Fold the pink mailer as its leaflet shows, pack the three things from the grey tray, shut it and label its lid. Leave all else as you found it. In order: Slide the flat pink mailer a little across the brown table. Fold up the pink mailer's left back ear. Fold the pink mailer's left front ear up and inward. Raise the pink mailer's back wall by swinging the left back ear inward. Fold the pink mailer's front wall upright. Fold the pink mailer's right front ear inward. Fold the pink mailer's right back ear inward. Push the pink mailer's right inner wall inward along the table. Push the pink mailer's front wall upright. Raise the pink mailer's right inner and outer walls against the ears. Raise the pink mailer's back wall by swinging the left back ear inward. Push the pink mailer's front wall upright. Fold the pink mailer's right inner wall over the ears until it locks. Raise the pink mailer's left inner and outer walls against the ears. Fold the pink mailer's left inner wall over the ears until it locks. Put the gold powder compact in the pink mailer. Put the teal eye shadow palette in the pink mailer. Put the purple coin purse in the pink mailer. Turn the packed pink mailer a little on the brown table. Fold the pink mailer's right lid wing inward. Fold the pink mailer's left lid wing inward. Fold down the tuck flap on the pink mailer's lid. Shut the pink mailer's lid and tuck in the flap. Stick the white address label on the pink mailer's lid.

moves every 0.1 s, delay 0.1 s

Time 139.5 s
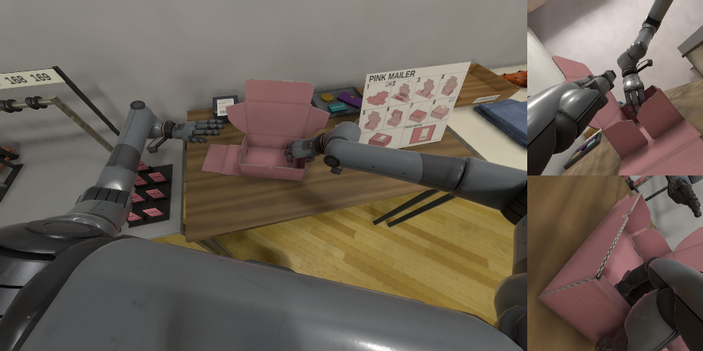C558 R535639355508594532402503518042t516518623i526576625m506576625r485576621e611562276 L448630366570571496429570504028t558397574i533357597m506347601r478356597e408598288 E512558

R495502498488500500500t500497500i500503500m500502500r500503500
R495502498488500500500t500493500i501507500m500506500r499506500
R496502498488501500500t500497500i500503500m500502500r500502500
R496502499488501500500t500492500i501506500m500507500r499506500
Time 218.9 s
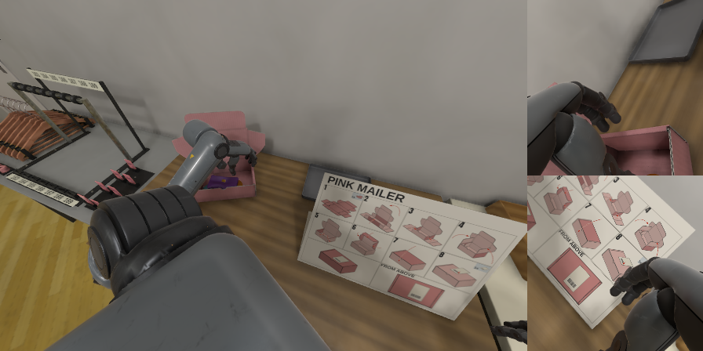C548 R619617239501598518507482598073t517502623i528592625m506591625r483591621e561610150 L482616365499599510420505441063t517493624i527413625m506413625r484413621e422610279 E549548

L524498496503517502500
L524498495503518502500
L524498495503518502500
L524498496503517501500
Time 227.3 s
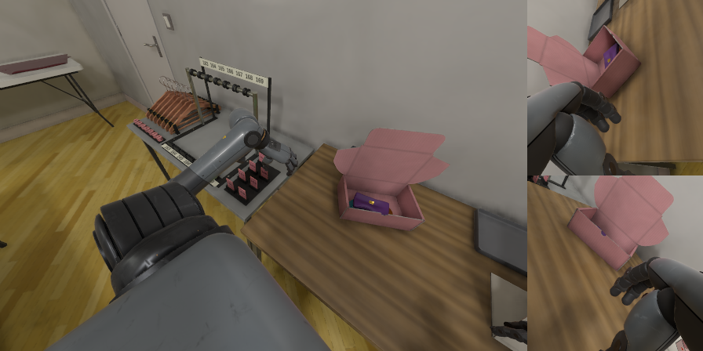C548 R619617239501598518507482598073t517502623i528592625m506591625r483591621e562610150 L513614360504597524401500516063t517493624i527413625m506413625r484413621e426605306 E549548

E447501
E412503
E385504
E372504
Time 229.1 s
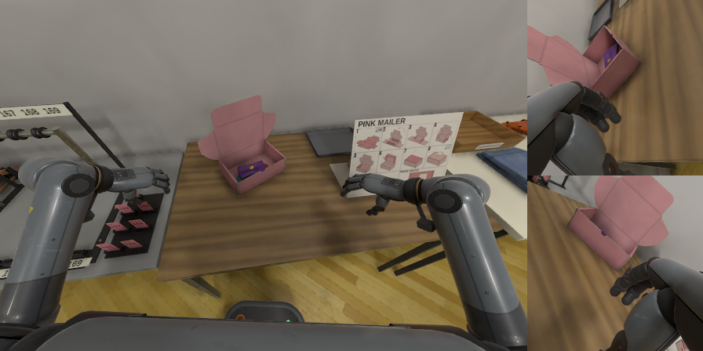C550 R574617324488598513432482571073t517502623i528592625m506591625r483591621e601609221 L413613327485597519422500438063t517493624i527413625m506413625r484413621e398608228 E502549

Le531522519
Le531519519
L501500500e522513514
Le509505506
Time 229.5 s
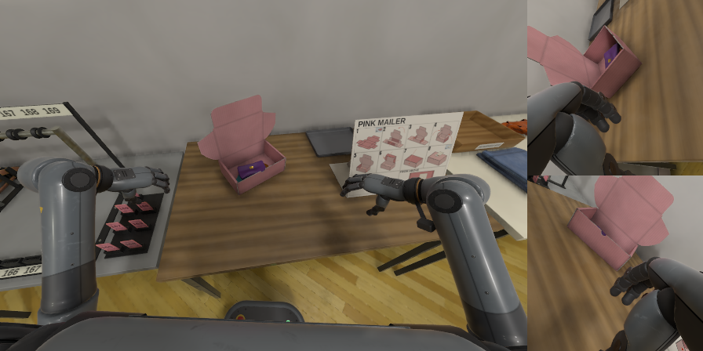C550 R574617324488598513432483571073t517502623i528592625m506591625r483591621e601609221 L413613327485597519422501438063t517493624i527413625m506413625r484413621e412617235 E502549

hold
hold
L514501508505501504500t500499500i500503500m500503500r500503500
L528503518511502508500t500498500i500504500m500505500r500504500
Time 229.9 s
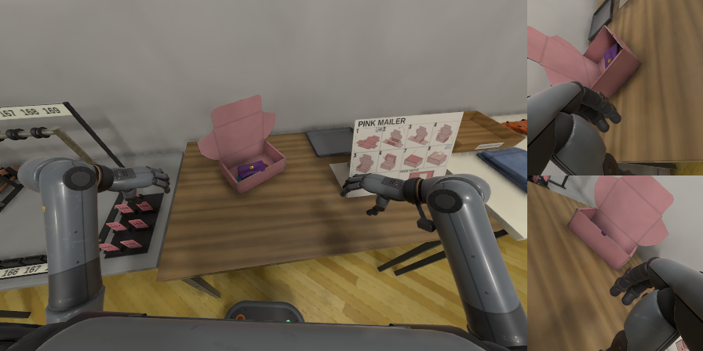C550 R574617324488598513432482571073t517502623i528592625m506591625r483591621e601609221 L414613328484597520422500438063t517493624i527413625m506413625r484413621e414619237 E502549

L536504522514502510500t500497500r500505500
L538505523515501510500i500504500m500505500r500505500
L539505524515502510500t500497500i500504500m500504500r500504500
L539505525515502511500t500495500i500504500m500505500r500505500e514505499
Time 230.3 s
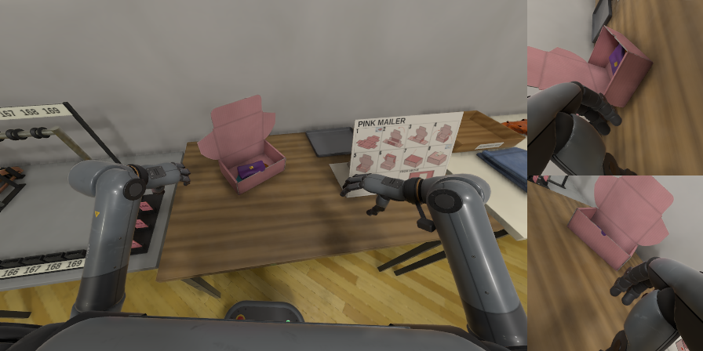C550 R574617324488598513432482571073t517502623i528592625m506591625r483591621e601609221 L428615338471588539420501440056t517491624i527418625m506419625r484419621e417620235 E502549

L538505525516502511500t500497500i500505500m500504500r500504500e515505501
L539505525516502511500t500495500i500505500m500506500r500505500e515505502
L539506524515502510500i499506500r500504500e516505504
L538506524515502510500t500494500i499506500m500505500r501506500e518505505
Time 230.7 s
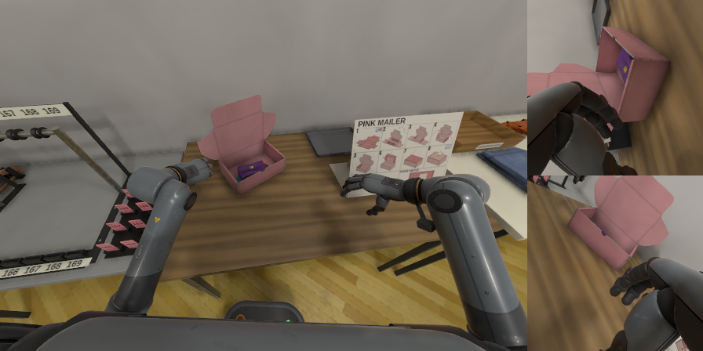C550 R574617324488598513432483571073t517502623i528592625m506591625r483591621e601609221 L444616350459572557419500442045t517486624i526424625m506425625r485424621e423622235 E502549

L538506525516503511500e519505506
L537507526515503510500t500495500i500505500m500505500r500505500
L531517526510502507500t500495500
L521528527t500495500i500505500m500505500r500505500e501499518
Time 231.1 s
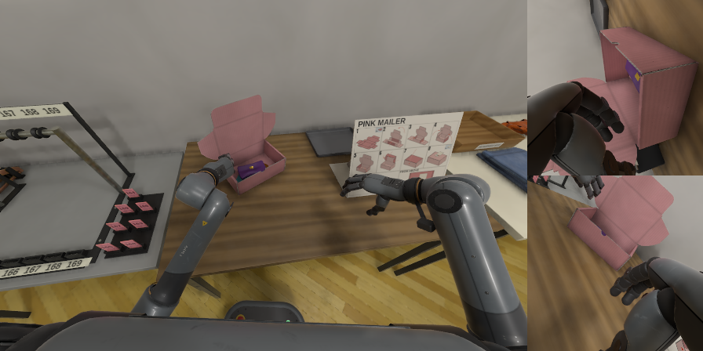C550 R574617324488598513432482571073t517502623i528592625m506591625r483591621e601609221 L459619361452552571417500444034t517481624i526430625m506430625r485430621e431624239 E502549

L507536524496501496500t500494500e490497520
L494537520490501491500t500494500i499505500m500505500r500505500
L490533515487501488500t500494500
L491527511488500487500t500494500i499506500m500505500r500505500
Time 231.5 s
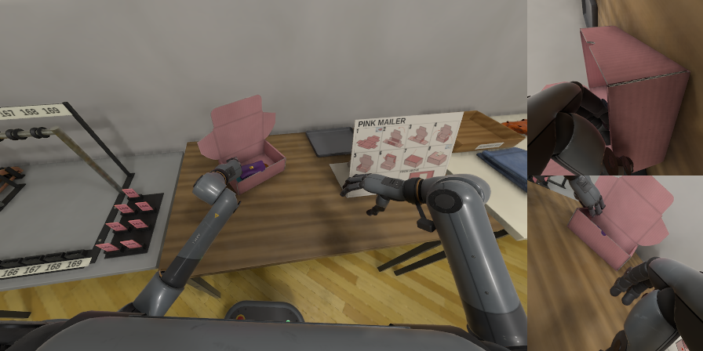C550 R574617323488598513432483571073t517502623i528592625m506591625r483591621e601609221 L462633371457560567417502445023t517474624i525435625m506435625r486435621e431624246 E502549

L495518506492500491500t500494500
L497510503t500494498i500504499m500502499r500506500
L499506500t501484495i499510497m500506498
L500505499t500495500i500505500m500505500r500505500
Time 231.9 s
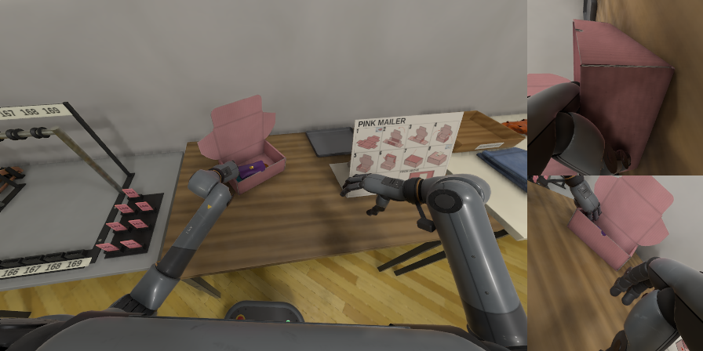C550 R574617324488598513432482571073t517502623i528592625m506591625r483591621e601609221 L461641373464570561417505445011t517467623i525440625m506439624r486440621e428622250 E502549

L500505499t500503501i500499501r501506499
L500506500t501497499i500502499m500499500r500502499
L499506500t503483493i499509496m500502498r500504498
Lt504471487i499516493m500506496r500506498
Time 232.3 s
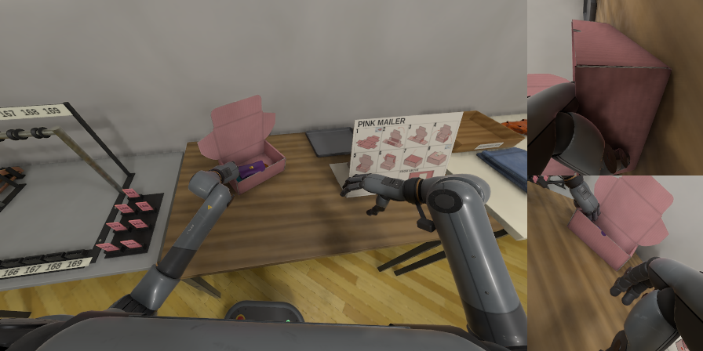C549 R574617324488598513432482571073t517502623i528592625m506591625r483591621e601609221 L461641373464570561417506445007t517466623i524443624m506442624r487443621e428623250 E502549

Lt504469485i499516492m500508496r500506498
Li499517492m500508496
L500505499500501501500t505470486r501506497
L502505497500505500500
L505505494501510500500
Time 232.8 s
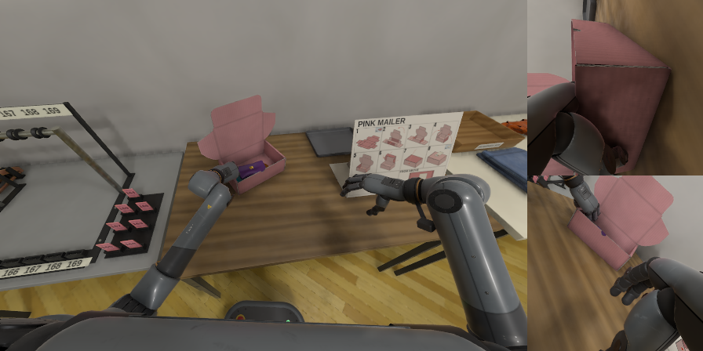C549 R574617324488598513432482571073t517502623i528592625m506591625r483591621e601609221 L461641373464571561417505445004t516464622i524444624m506443623r487444621e428622251 E502549

L506505492501512501500m500507497
L506505492500513501500
L506505493500513500500
L507505493501513500500
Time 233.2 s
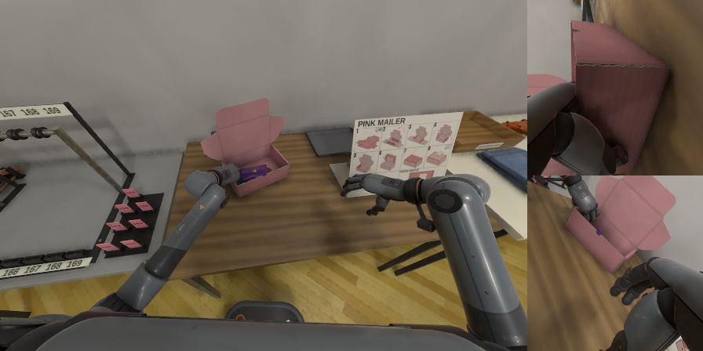C549 R574617324488598513432482571073t517502623i528592625m506591625r483591621e601609221 L463641371474571565409505458004t516464623i524444624m506444623r487444621e420620251 E502549

L507505493501513500500
L506505493500513500500
L506505493500513500500
L506505493501513500500e482488504
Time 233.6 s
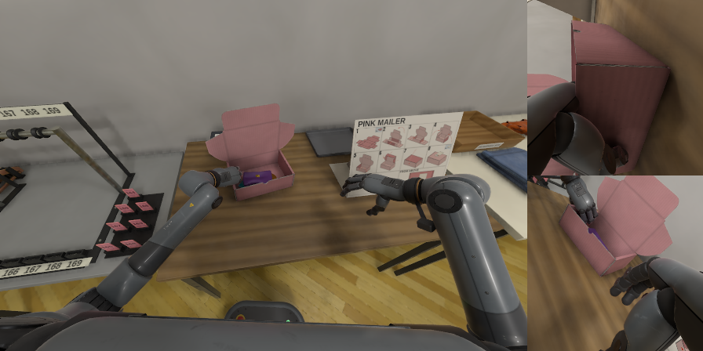C549 R574617324488598513432482571073t517502623i528592625m506591625r483591621e601609221 L467641369486571569403505475004t516464623i524444624m506444623r487444621e410615253 E502549

L506505493501513500500
L507505493500513500500
L507505493500513500500
L506504493501513500500
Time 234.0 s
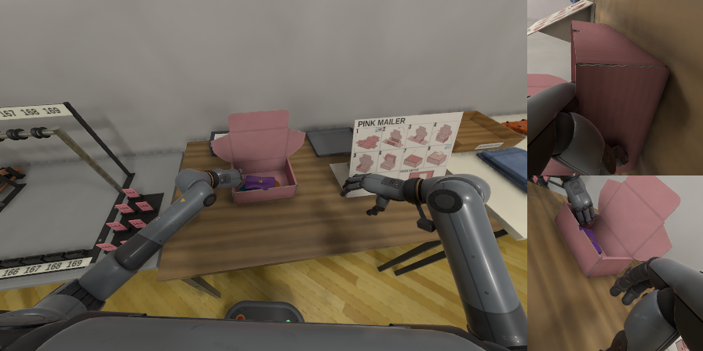C549 R574617324488598513432482571073t517502623i528592625m506591625r483591621e601609221 L470641366498571571400505492004t516464623i524444624m506444623r487444621e403609256 E502549

L506504492500513500500
L506504493500513499500
L507504494500513499500
L506504493500513500500
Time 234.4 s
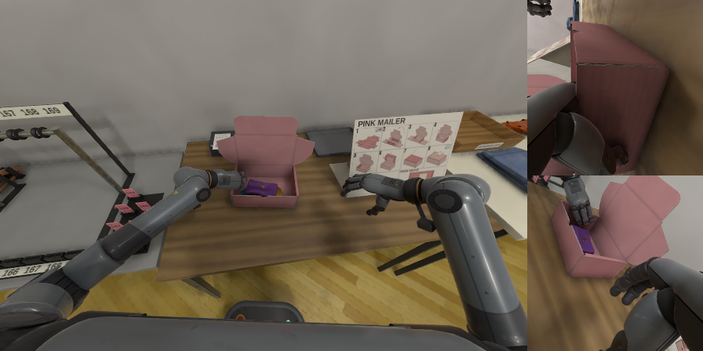C550 R574617324488598513432482571073t517502623i528592625m506591625r483591621e601609221 L473641364511571570401505510004t516464623i524444624m506444623r487444621e397603260 E502549

L504504495501509500500
hold
L501504498500501499500
hold
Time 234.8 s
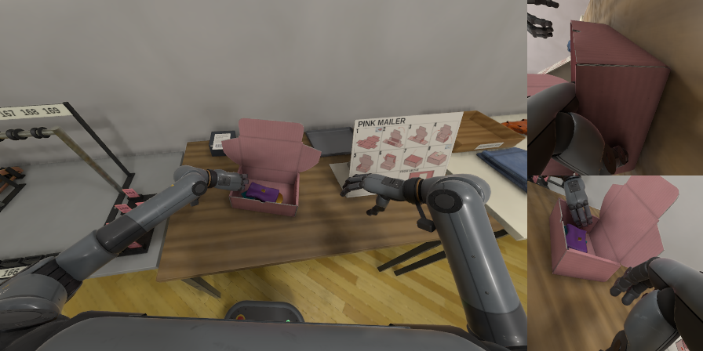C550 R574617324488598513432482571073t517502623i528592625m506591625r483591621e601609221 L475641362518570569402504522004t516464623i524444624m506444623r487444621e395599263 E502549

R499500502501499499500t500501500
R492499508503495495500i500499500 L501505498500499500500
R484498516506492490500m500499500 L501505498500496500500
R480498520508490487500 L501505498500495499500
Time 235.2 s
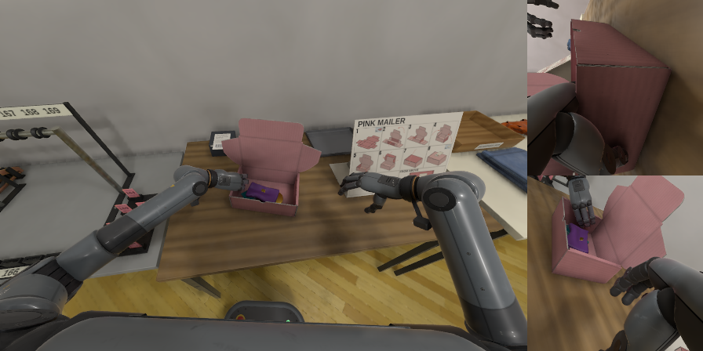C549 R572617326492599515428484568072t517502623i528591625m506591625r483591621e601609223 L475641363517571569402504520004t516464623i524444624m506444623r487444621e395599263 E502549

R480498520509489487500t500501500r500499500 L501505499500494499500
R481498519509489488500i500499500 L501506499500494500500
R483499518510489489500t500501500m500499500 L501506499500494500500
R485499517511488490500t500504501i500500499r500499500 L500506499500494500500t507469485i499515493r500506498
